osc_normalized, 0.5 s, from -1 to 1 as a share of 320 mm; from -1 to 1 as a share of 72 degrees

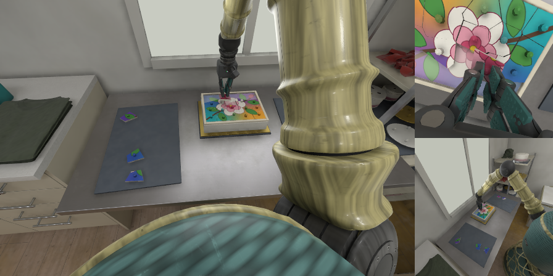R 687 -489 925, 0 1 -100, 40 92 1, 11. Base. Head -32 50. Camera 116 -41 1430, 55 -34 -77, -52 -85 0

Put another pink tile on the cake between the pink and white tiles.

[-0.019, -0.097, -0.090, -0.003, -0.002, 0.015, 0.85, 0.000, 0.000, 0.000, 0.000, 0.000]
